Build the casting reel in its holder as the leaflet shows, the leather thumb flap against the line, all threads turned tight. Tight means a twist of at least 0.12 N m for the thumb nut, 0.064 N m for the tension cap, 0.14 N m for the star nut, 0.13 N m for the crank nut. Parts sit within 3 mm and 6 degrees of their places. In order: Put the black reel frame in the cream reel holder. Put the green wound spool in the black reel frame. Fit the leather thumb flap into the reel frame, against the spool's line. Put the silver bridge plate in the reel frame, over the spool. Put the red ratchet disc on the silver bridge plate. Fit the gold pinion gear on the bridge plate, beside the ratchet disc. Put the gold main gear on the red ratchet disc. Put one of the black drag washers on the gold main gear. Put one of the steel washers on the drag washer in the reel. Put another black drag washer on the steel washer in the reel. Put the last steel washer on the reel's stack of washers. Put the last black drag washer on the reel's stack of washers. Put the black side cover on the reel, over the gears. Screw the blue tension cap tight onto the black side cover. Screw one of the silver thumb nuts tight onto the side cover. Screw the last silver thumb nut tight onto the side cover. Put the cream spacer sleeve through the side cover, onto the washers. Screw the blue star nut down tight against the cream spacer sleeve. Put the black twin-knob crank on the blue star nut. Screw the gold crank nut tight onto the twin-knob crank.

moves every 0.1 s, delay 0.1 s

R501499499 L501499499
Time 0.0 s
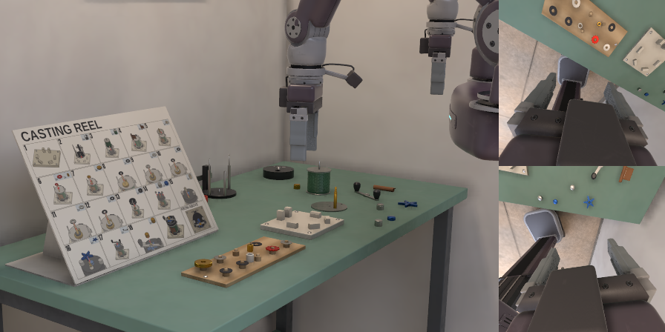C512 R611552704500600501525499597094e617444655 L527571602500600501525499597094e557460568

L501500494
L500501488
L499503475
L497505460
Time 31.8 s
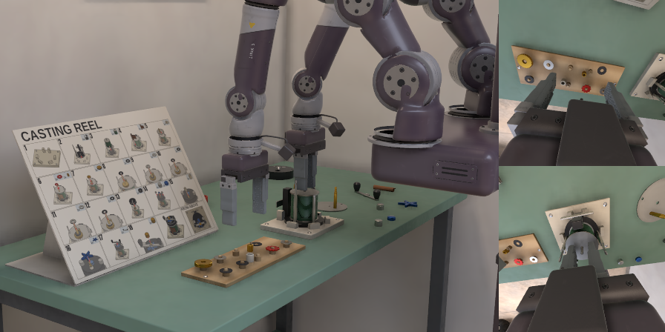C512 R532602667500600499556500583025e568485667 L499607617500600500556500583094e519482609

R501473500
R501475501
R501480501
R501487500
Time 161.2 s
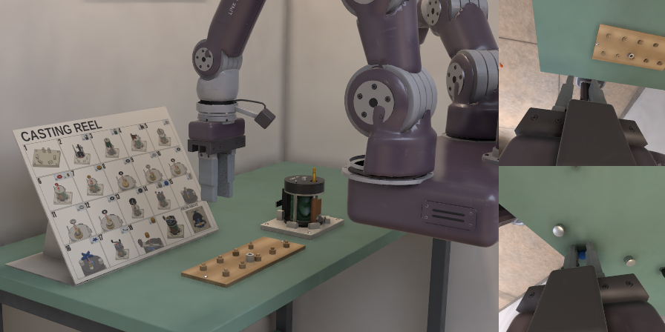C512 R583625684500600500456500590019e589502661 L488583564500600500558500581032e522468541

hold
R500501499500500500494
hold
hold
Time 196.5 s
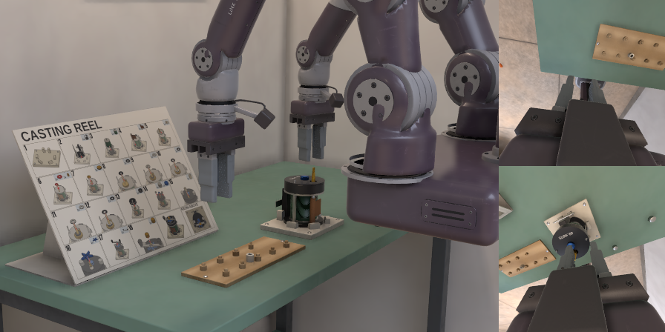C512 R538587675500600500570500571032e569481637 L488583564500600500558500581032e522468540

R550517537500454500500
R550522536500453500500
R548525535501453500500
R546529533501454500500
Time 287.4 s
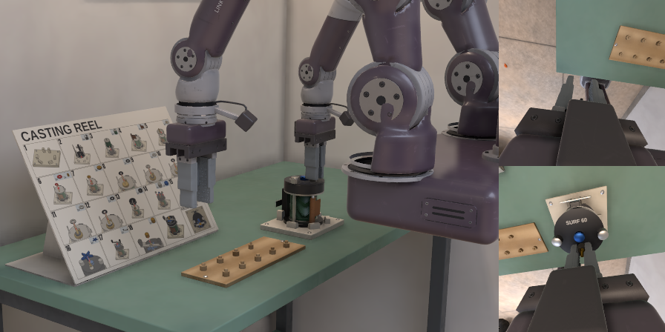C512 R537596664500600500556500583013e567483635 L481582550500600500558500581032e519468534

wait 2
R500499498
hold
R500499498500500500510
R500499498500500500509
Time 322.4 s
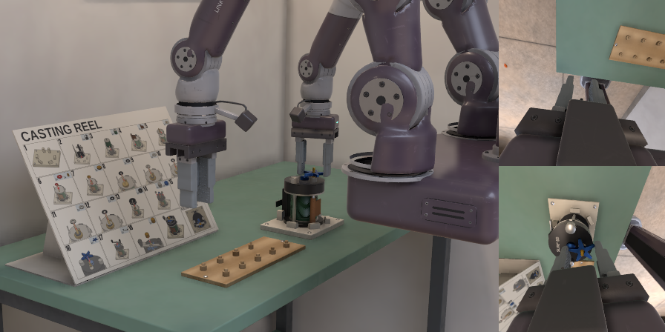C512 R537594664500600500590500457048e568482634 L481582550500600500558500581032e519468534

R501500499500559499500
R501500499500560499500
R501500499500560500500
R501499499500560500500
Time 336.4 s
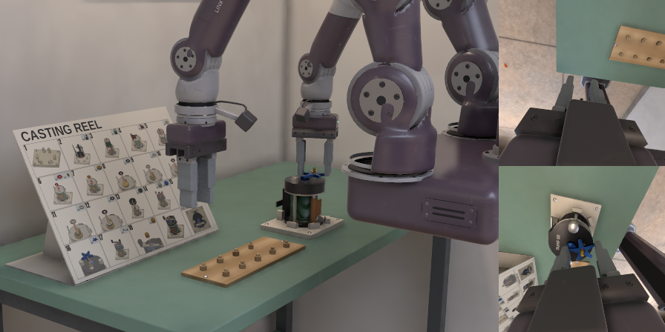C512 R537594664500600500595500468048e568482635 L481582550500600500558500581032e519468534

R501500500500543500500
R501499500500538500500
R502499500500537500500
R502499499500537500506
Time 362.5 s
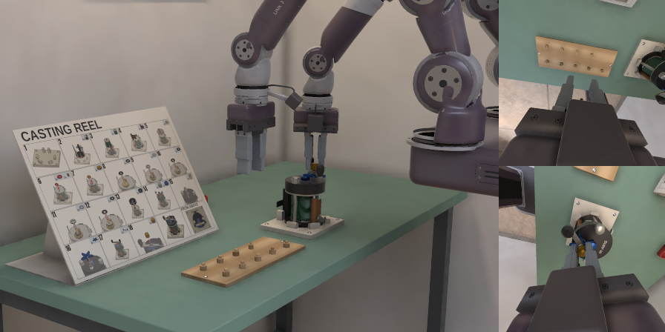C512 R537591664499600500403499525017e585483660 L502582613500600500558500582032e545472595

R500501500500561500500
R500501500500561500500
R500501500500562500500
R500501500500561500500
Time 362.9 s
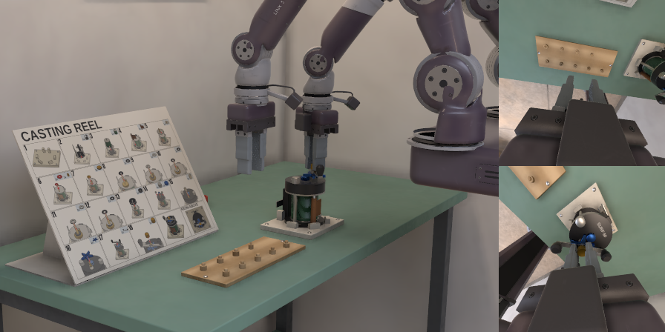C512 R537591663499600500456499590017e585483660 L502582613500600500558500582032e545473595

R500501500500561500500
R500501500500561500500
R500501500500561500500
R500501500500561500500
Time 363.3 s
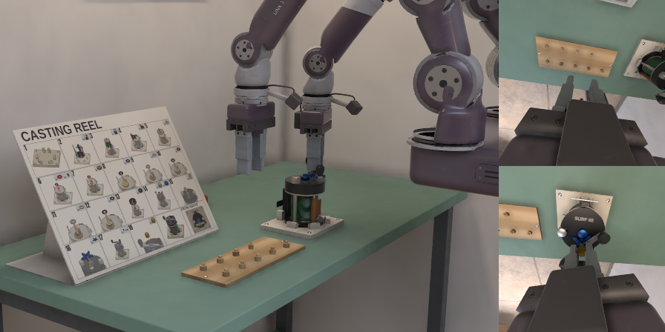C512 R537591663500600500541500591017e585483660 L502582613500600500558500582032e545473595

R500501500500561500500
R500501500500561500500
R501501500500562500500
R501501500500561501500
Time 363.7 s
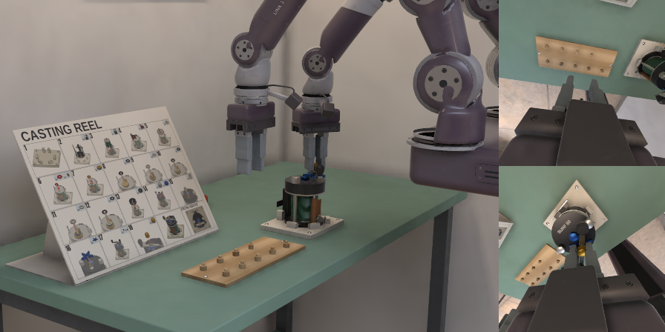C512 R537591663500600500596500527017e585483660 L502582613500600500558500582032e545473595

R501501500501560500500
R501501500500561500500
R501501500500562500500
R501501500500561500500
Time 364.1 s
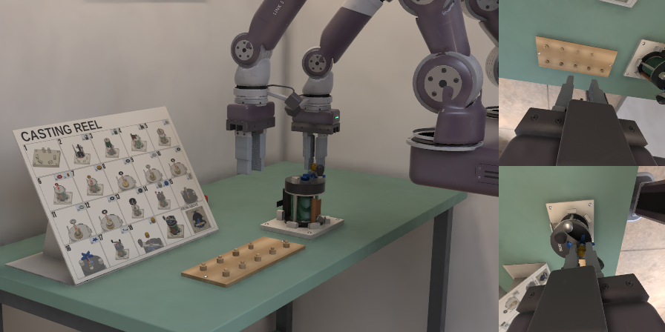C512 R537591663500600500583500444017e585483660 L502582613500600500558500582032e545472595

R501501500500557500500
R501499500500537500500
R501498500500515500500
hold
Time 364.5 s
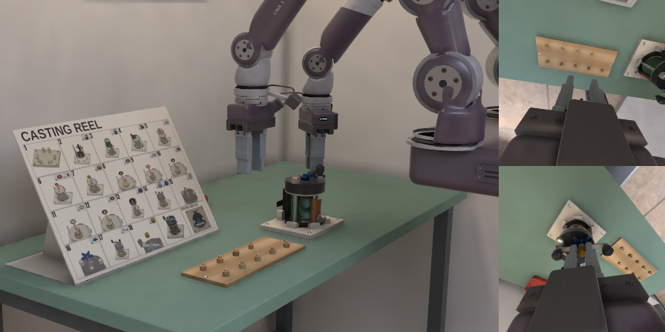C512 R537591663499600500523500403017e585483660 L502582613500600500558500582032e545472595

hold
R502498500500500500510
R502498500500500500506
R502499500500496500500
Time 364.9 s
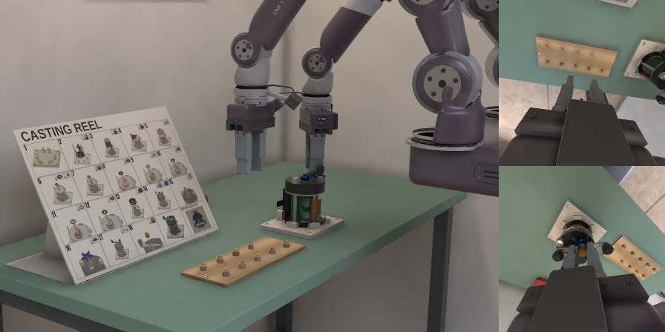C512 R537591663499600500520500402027e585483660 L502582613500600500558500582032e546472595

R501499500500477500500
R501499499500456500500
R501499499500445500500
R501500500500443500500
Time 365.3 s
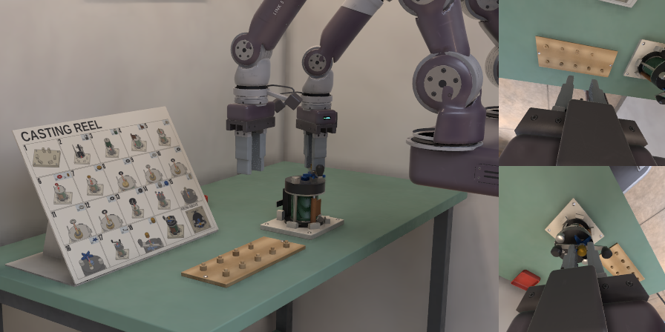C512 R537591663500600500550500414023e585483660 L502582613500600500558500582032e545472595

R501499500500442500500
R501499500500443500500
R502499500499443500500
R502499500499443500500
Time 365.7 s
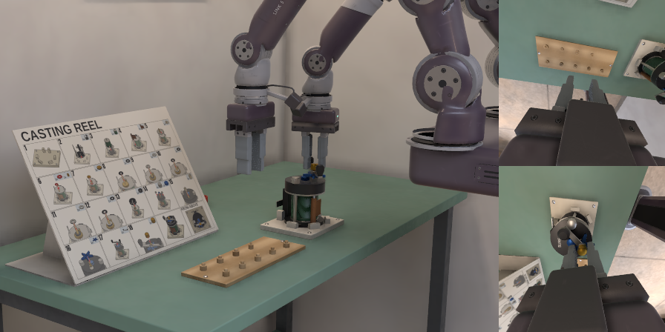C512 R537590663500600501598500478023e585483660 L502582613500600500558500582032e545472595

R501499500500444500500
R501499500500443501500
R501499500500443500500
R501499501500443500500
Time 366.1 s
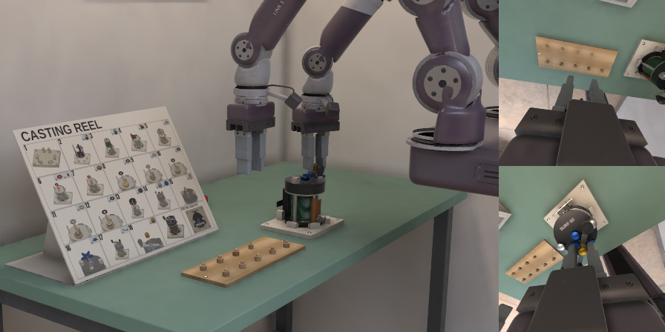C512 R537590663499600500582500557023e585482660 L502582613500600500558500582032e545472595

R501499500500443500500
R502499500500443500500
R502499500500443500500
R501499500500443500500
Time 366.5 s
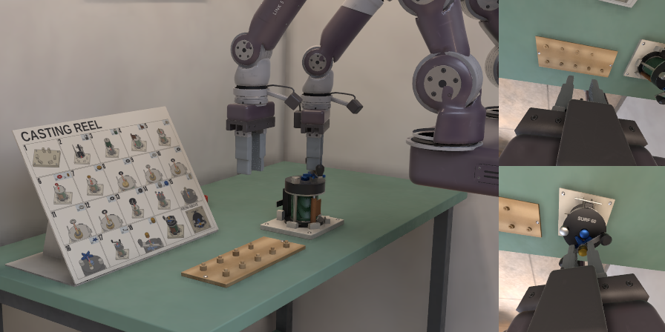C512 R537590663499600500514500599023e585482660 L502582613500600500558500582032e545472595

R501499500500443500500
R501499500500443500500
R502499500500442500500
R501499500500442500500
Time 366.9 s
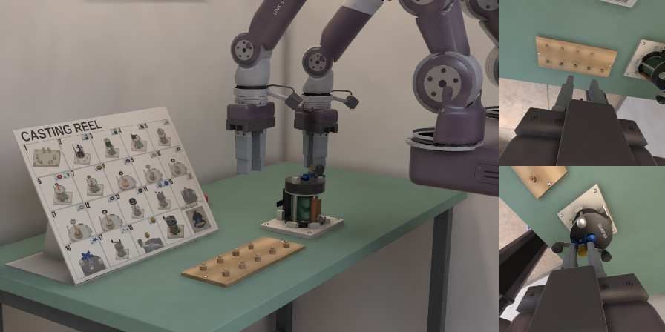C512 R537590663499600500437499577023e585482660 L502582613500600500558500582032e545472595

R501499500500443500500
R501499500500443500500
R502499500500443500500
R502499500500443500500
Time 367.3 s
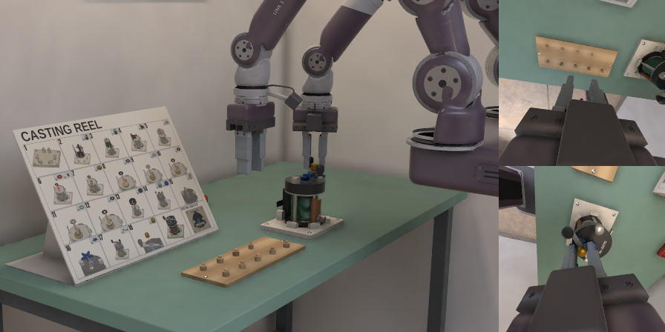C512 R537590663500600500400500505023e585482660 L502582613500600500558500582032e545472595

R501499500499442500500
R501499501499445500500
R501499501500460501500
R502499500500476501500
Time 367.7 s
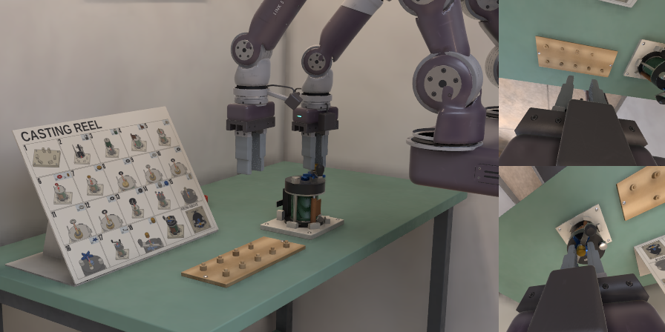C512 R537590663500600500428500431023e585482660 L502582613500600500558500582032e545472595

R502499500500489500500
hold
hold
R501500500500501500489
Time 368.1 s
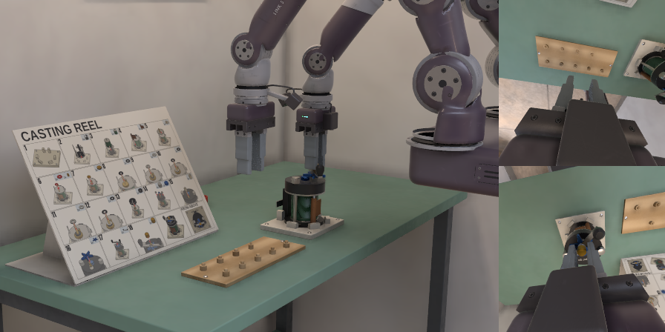C512 R537590663500600500446500416023e585482660 L502582613500600500558500582032e545472595

hold
hold
hold
R501499499500500500494
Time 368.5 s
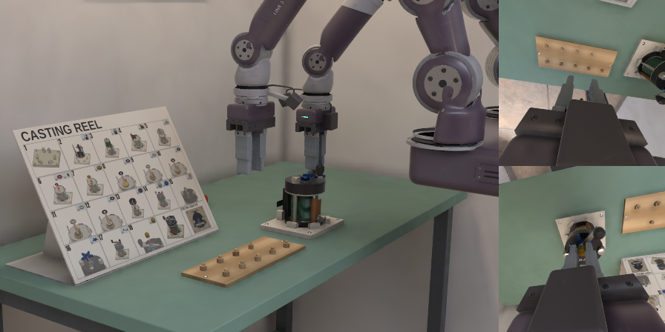C512 R537590663500600500445500416016e585482660 L502582613500600500558500582032e545472595

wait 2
R501499500
hold
R501499500500504501500
R501499499500523501500
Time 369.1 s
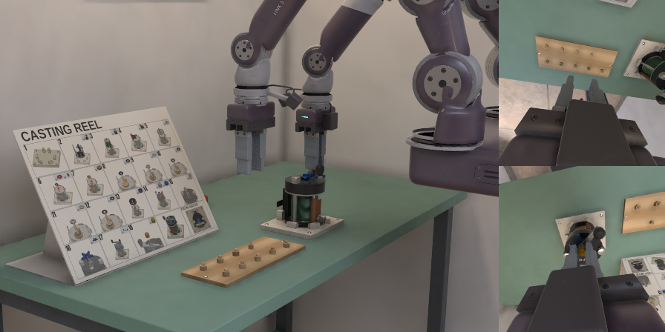C512 R537590663500600500445500416016e585482660 L502582613500600500558500582032e545472595

R501499499500544500500
R501499499500555500500
R501499500500557500500
R501499500500556500500
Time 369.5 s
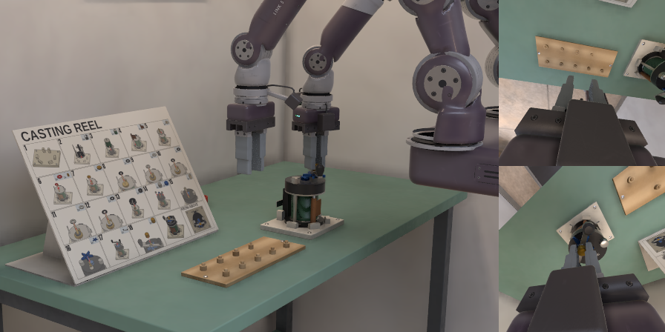C512 R537590663499600500410499456016e585482660 L502582613500600500558500582032e545472595

R501499499500557500500
R501499499500557500500
R501499499500557500500
R501499500500557500500
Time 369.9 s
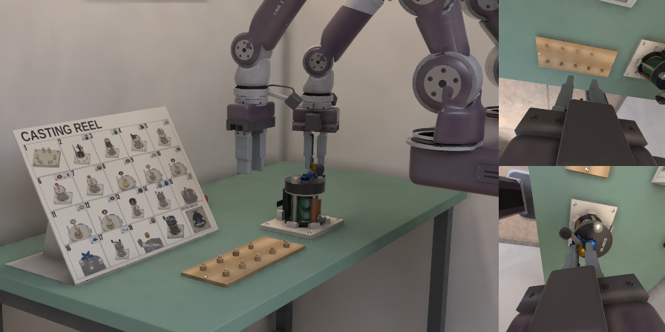C512 R537590663499600501407499536016e585482660 L502582613500600500558500582032e545472595

R501499500500557500500
R502499500499557500500
R502499499499557500500
R501499499500558500500
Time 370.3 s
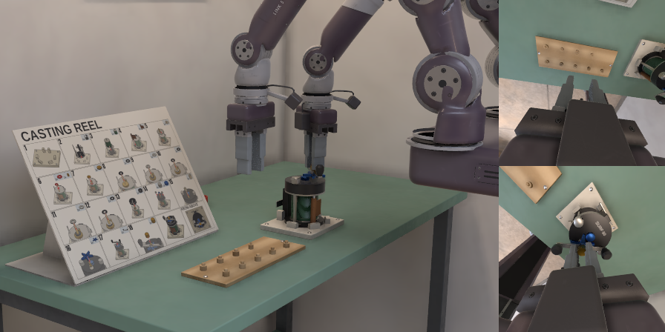C512 R537590663499600501462499593016e585482660 L502582613500600500558500582032e545472595

R501499499500558500500
R501499499499557500500
R502499499499557500500
R501499499500558500500
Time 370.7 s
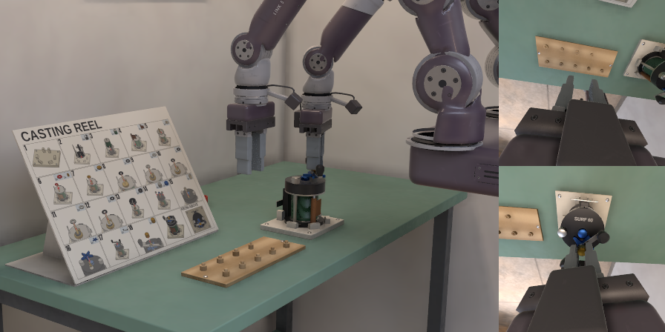C512 R537590663499600501543500590016e585482660 L502582613500600500558500582032e546472595

R501499499500558500500
R502499499500557500500
R502499500500556500500
R502499500500557500500
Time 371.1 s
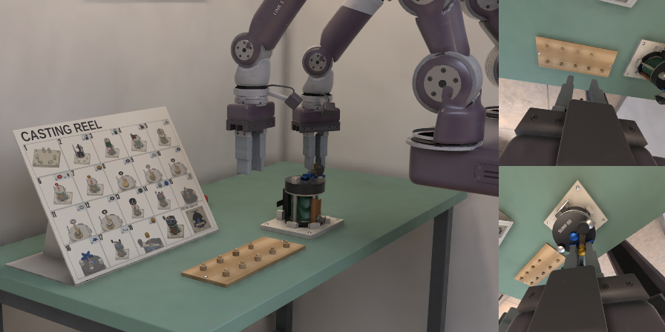C512 R537590663500600501596500529016e585482660 L502582613500600500558500582032e546472595

R501499500500557500500
R501499499500558500500
R501499499500558500500
R502499499500558500500
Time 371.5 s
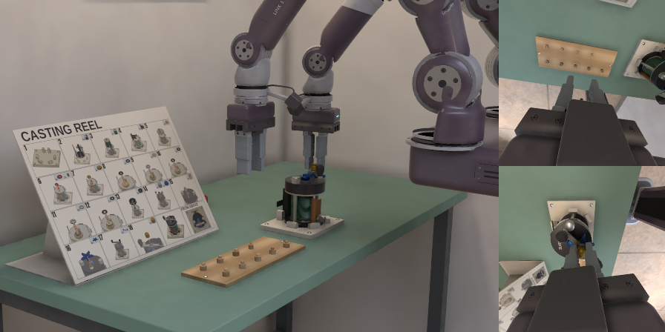C512 R537590663500600500586501449016e585482660 L502582613500600500558500582032e546472595

R502499499500555500500
R502499500500541500500
R501499499500524500510
R501499499500511500507
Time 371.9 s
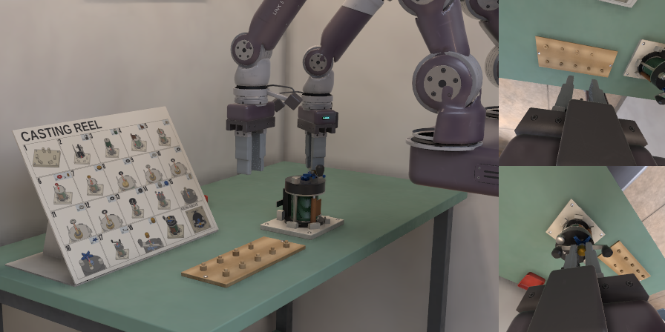C512 R537590663499600500530501405016e585482660 L502582613500600500558500582032e546472595

hold
hold
hold
hold
R501499501500477500500
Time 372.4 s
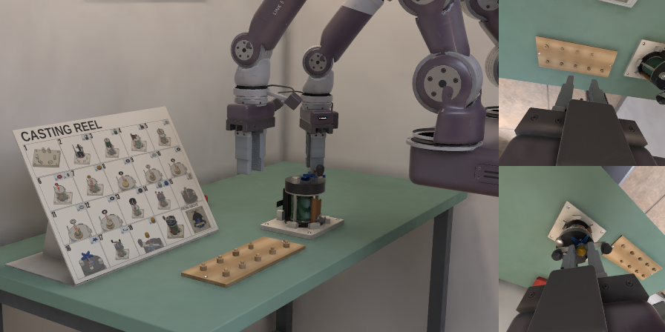C512 R537590663499600500520501402023e585482659 L502582613500600500558500582032e545472595

R501499502500454500500
R501499501500443500500
R502499500499442500500
R502499500499441500500
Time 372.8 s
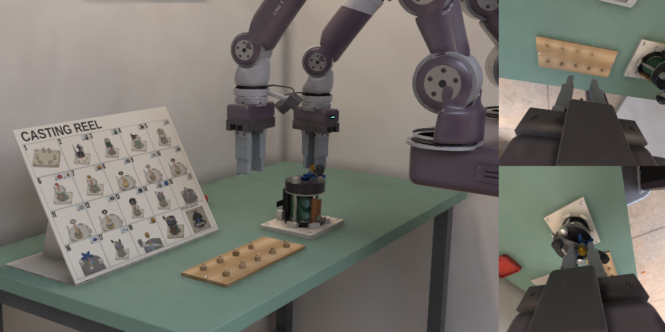C512 R537590663499600501574501433023e585482660 L502582613500600500558500582032e545472595

R501499501500442500500
R501500500500442500500
R501500500500442500500
R502499500500442500500
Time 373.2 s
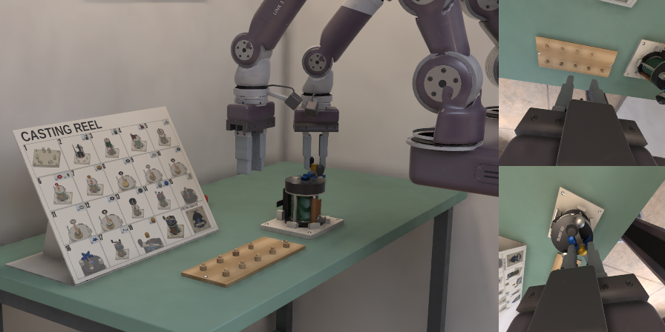C512 R537590663500600500599500511023e585482660 L502582613500600500558500582032e545472595

R502499500500442500500
R501499500499442500500
R501499500499442500500
R501499500500442500500
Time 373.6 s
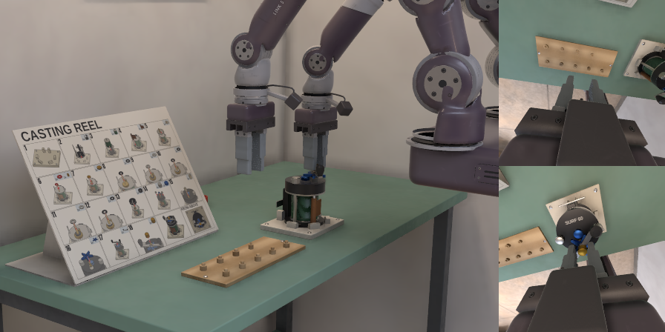C512 R537590663500600500559500581023e585482660 L502582613500600500558500582032e545472595

R501499500500442500500
R501499500500442500500
R502499500500442500500
R502500500500441500500
